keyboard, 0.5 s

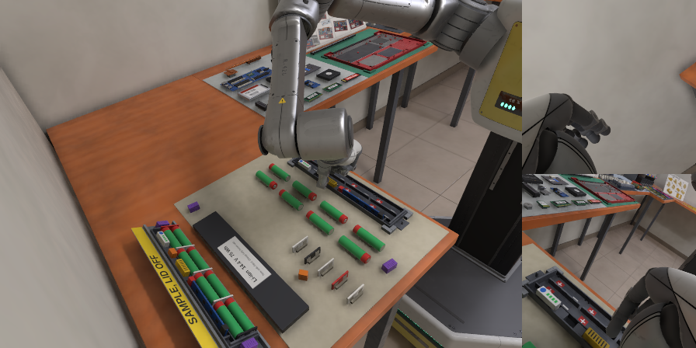R 105 481 528, -11 99 11, 62 -2 78, 8, tips 17 33 122, 18 69 123, 7 47 80, -11 43 71. L 340 224 60, 0 100 0, 79 0 61, 104, tips 9 10 133, 25 -112 135, 6 -113 135, -11 -113 131. Base. Camera 530, -6 65 75, 100 10 0

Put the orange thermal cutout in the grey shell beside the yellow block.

R> a21 r11 s52 k3 q48 l2
